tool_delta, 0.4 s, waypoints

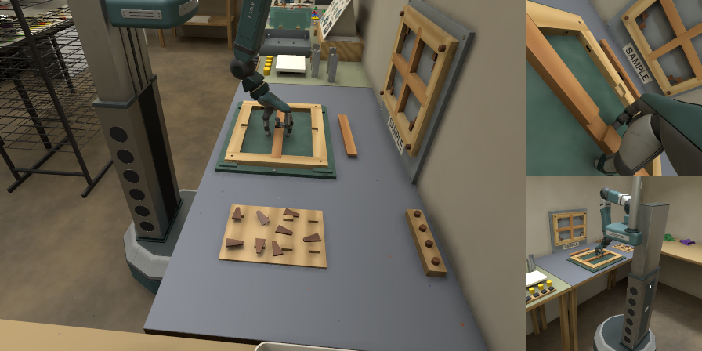R 54 538 919, 0 97 -23, 100 -1 -8, 30, tips 15 16 124, 15 78 125, 7 44 70. Base. Camera 1366, 1 62 79, 100 -1 0

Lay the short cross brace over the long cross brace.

R499500494500500500499t500500500i500498500m500499504 B500500500
